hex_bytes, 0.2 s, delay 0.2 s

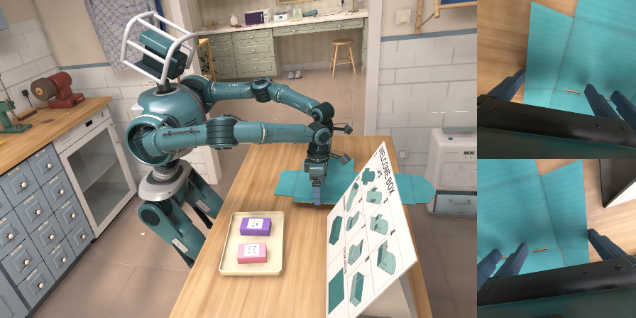R 170 693 956, -1 100 -3, -30 -3 -95, 110. L 223 693 1123, 2 100 3, -30 3 -95, 110. Base. Camera 1607, -7 49 87, 99 15 0

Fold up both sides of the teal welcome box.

7F59078A78197E98035D180B6FF89E7DA8068015D1800800800
